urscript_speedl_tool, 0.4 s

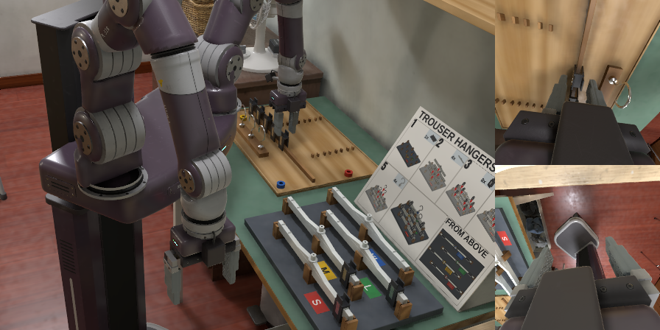R -36 720 761, 0 100 0, -86 0 -52, 94. L 159 857 1567, 0 100 0, -91 0 -40, 36. Base. Camera 931, 3 53 85, 100 -6 0

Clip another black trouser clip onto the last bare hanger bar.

speedl(in_tool([0.000, 0.000, 0.000, 0.00, 0.00, 0.00]), a=5) # right
rq_move(0) # right
speedl(in_tool([-0.001, 0.001, 0.030, 0.00, 0.00, 0.00]), a=5) # left
rq_move(157) # left
set_base([0.000, 0.000, 0.000])
